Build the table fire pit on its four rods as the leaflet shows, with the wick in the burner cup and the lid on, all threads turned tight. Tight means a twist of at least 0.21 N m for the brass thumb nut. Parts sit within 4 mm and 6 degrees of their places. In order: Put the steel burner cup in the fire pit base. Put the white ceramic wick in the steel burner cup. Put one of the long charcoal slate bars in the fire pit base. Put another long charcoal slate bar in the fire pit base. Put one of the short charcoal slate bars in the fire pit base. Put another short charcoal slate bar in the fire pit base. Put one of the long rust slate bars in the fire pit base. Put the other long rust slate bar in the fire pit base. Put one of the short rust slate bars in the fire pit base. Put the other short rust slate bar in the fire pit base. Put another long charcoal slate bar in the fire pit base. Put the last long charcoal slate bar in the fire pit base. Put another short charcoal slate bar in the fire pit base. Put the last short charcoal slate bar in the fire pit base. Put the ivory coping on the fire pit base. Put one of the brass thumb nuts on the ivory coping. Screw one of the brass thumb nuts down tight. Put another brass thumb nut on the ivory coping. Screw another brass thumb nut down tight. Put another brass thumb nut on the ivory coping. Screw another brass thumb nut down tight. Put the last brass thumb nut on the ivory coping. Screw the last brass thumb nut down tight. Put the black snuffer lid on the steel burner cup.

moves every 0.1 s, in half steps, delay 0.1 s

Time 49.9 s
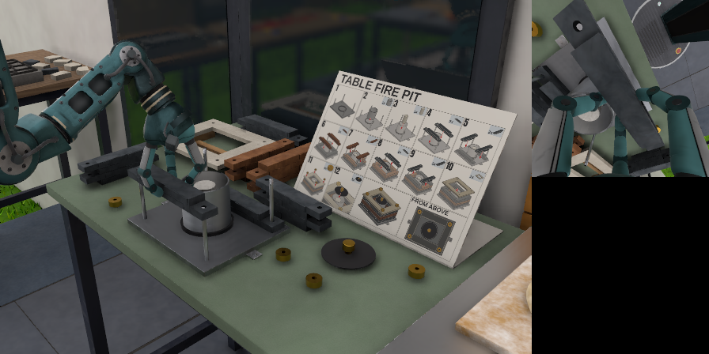C526 R458619490500600500404500529042t500473651i529517652m477513651e401583447

R497496500t501505498i480487491m511503497
R500500500t501505498i480487491m511503497
R501500499t501505498i480487491m511503497
Rt501505498i480487491m511503497
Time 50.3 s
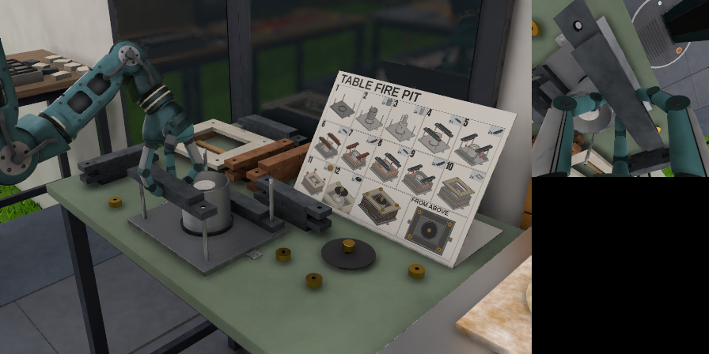C526 R458619490500600500404500529042t500473651i529517652m477513651e401583447

R501498499t501505498i480487491m511503497
Rt501505498i480487491m511503497
Rt501505498i480487491m511503497
R500496500t501505498i480487491m511503497
Rt501506498i480487491m511503497
R501496499499500499500t501506498i481487491m511503497
R502496496t501505498i481487491m511503497
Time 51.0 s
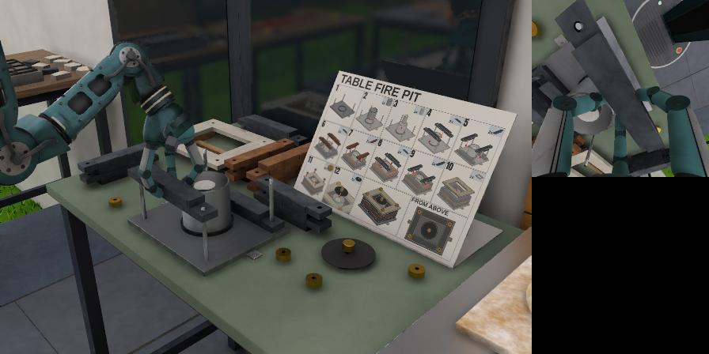C526 R458620490500600500404500529042t500473651i529517652m477513651e401583447

R504496499t501505498i480487491m511503497
R504498502499500499500t501505498i481487491m511503497
R503498506t501505498i480487491m511503497
R501496507t501505498i480487491m511503497
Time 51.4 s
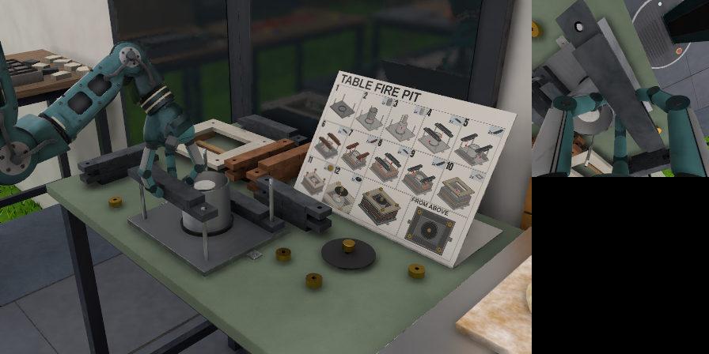C526 R458620490500600499404501529042t500473651i530517652m477513651e401583447

R497496506t501505498i480487491m511503497
R496496504t501505498i480487491m511503497
R496496498t501505498i480487491m511503497
R496496496t501505498i480487491m511503498
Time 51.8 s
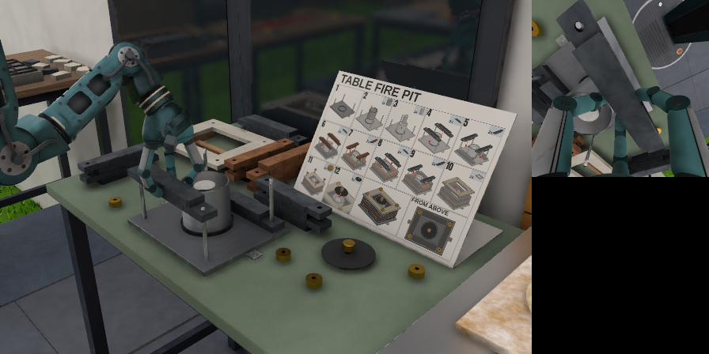C526 R458620490501600499404501529042t500473651i530517652m477513650e401583447

R500496497t501505498i480487491m511503498
R503496500t501505498i480487491m511503497
Rt501505498i480487491m511503497
Rt501505498i480487491m511503497
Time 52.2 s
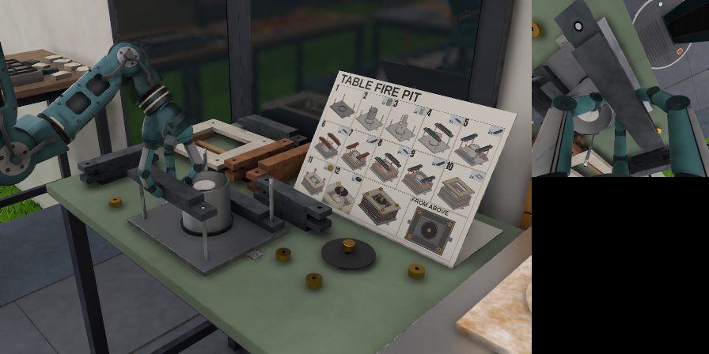C526 R458620490501600499404501529042t500474651i529517652m477513651e401583447

Rt501505498i480487491m511503497
R500496500t501505498i480487491m511503497
R500500500t501505498i480487491m511503497
R500522500t501505498i480487491m511503497
R500550500t501505498i480487491m511503497
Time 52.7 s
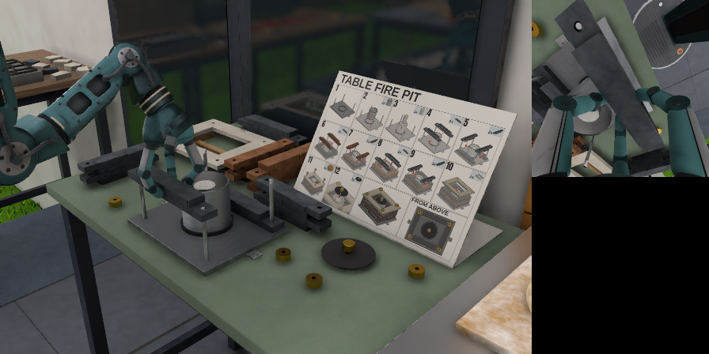C526 R458620490501600499404501529042t500474651i530517652m477513651e401583447

R499572499t501505498i480487491m511503497
R499578499t501505498i480487491m511503497
R499570499t501505498i480487491m511503497
R499556499t501505498i480487491m511503497
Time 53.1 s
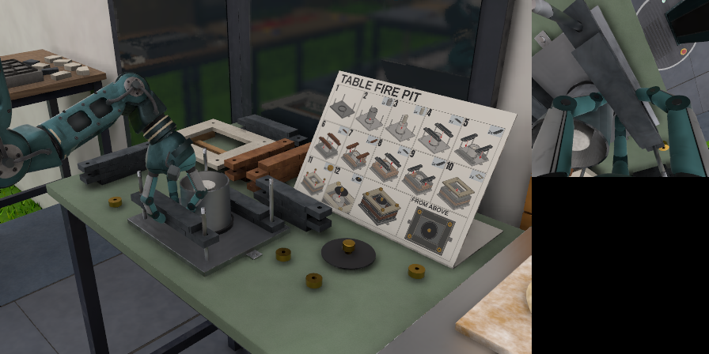C526 R458633490501600499404501529042t500474651i529517652m477513651e399583444

R497540497t501505498i480487491m511503497
R497528497t501504499i484489494m507500498
R497512497t500502499i494496498m503501499
Rt500499500i501500500m499500500
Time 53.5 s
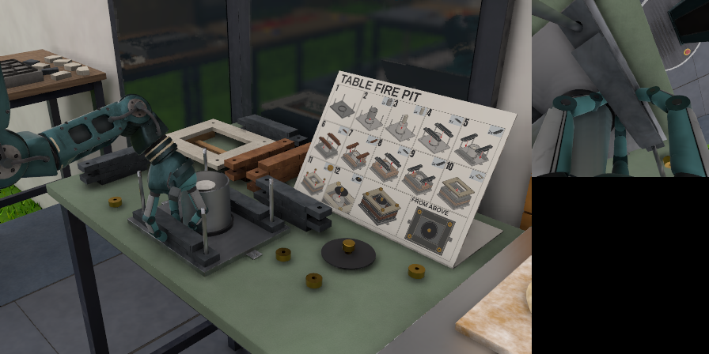C526 R458644489501600499404501529042t500474651i530517652m477513651e398583444

hold
R499496499t500498500i501501500m498501500
Rt500497500i501501500m498501500
Rt500493500i504502500m494503500
Rt500490501i505503500m491505501
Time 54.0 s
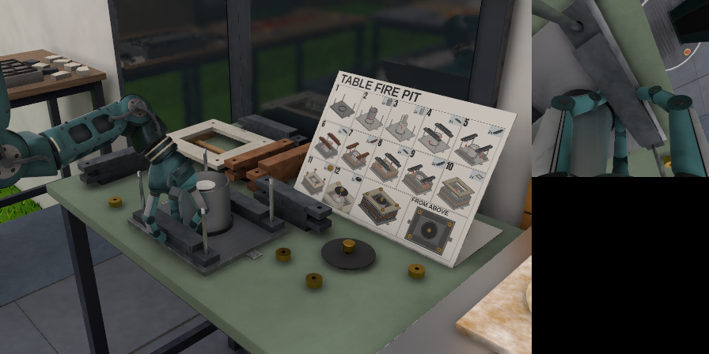C526 R458644490501600499404501529047t500471651i532518652m474515651e399583444

Rt500491501i503502500m490506501
R500498500t500495501i500500499m495503501
R500480500i498499500
R500458500
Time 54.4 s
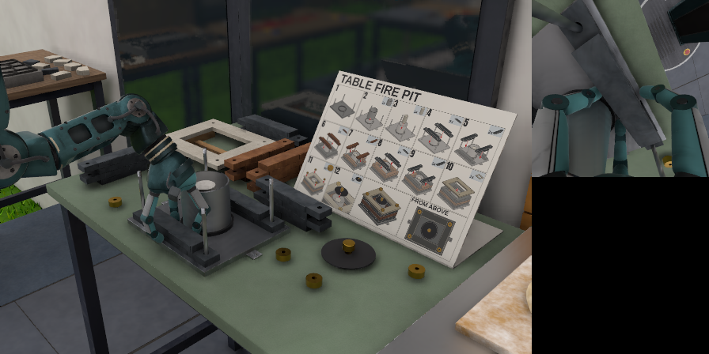C526 R457643489501600499404501529064t500461652i535520652m465520652e398583444

R500430500
R500408500
R499394501
R497392506500496500500
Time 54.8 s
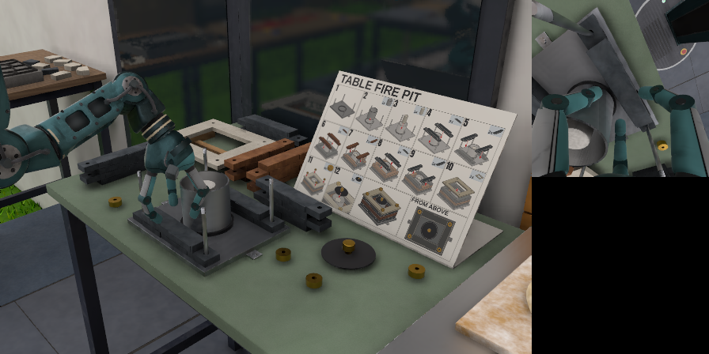C526 R458630489501600500404501529063t500460652i534520652m465520652e399583444

R482408528500476500500
R465428553499454501500t500497500i503501500m498501500
R452458574499438501500t500495500i505503500m496502500
R446480585499432501500
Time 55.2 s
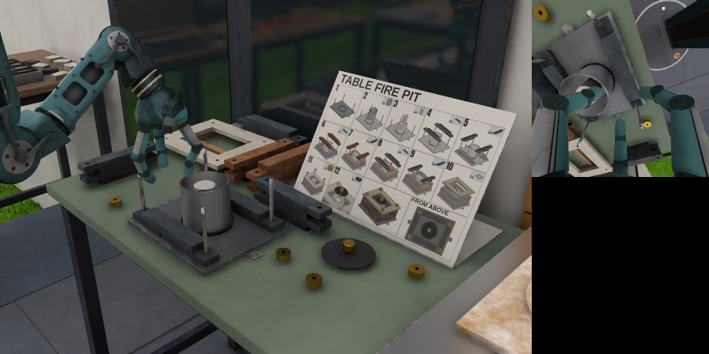C526 R454611495502600500401502513063t500460652i534520652m465520652e402583448

R444496592500430503500
R447500598500432503500
R451502599501438501500
R453502601501444501500
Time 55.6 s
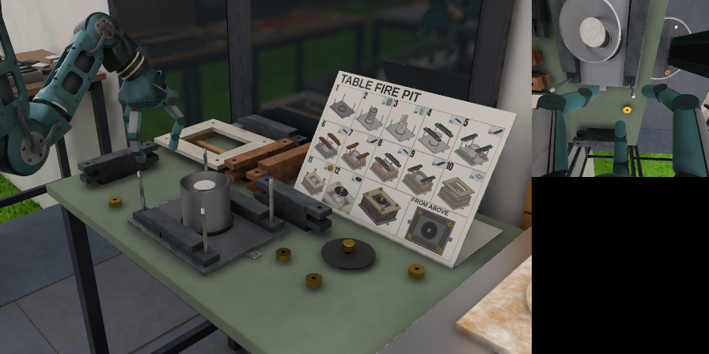C526 R444608511501600499404501470072t500456652i538522652m462522652e404582454

R453502601501448501500
R453500601501452501500
R450500601501454501500
R447500598503458503500
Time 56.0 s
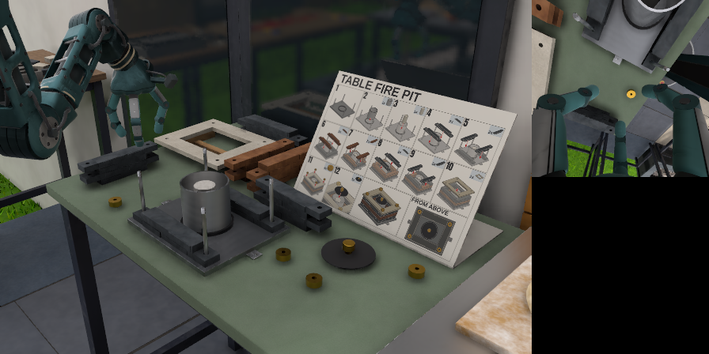C526 R434609531501600499424500435072t500456652i539522652m462522652e405581465

R444500595503460503500
R443502594501462501500
R439506592501464501500
R436514586501466501500
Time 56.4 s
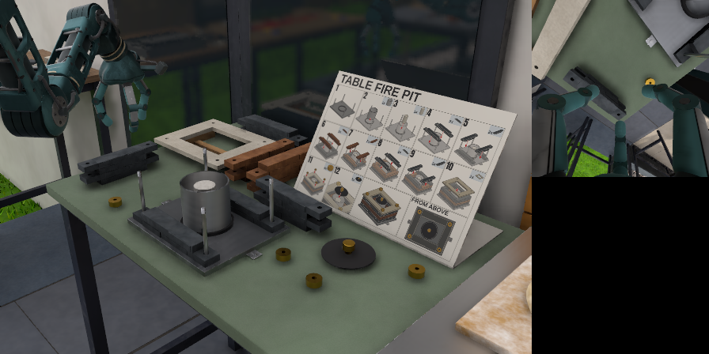C526 R422609554500600499450500414072t500456652i539522652m462522652e404576479

R443534571501470501500
R456558553501478501500
R475568529503488500500
R493564510
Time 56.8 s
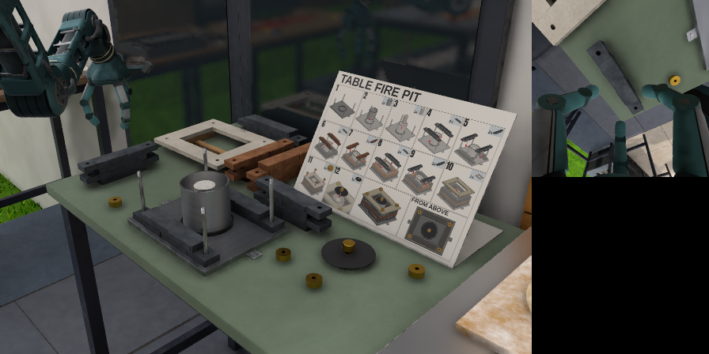C526 R410615569500600499469499405072t500456652i539522652m462522652e402571489

R501540499
R503516497
hold
hold
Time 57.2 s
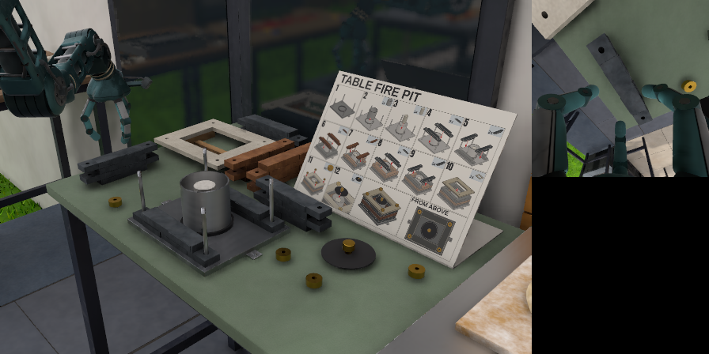C526 R409624571500600500471500404072t500456652i539522652m462522652e401572488

hold
hold
R497528497
R496554496
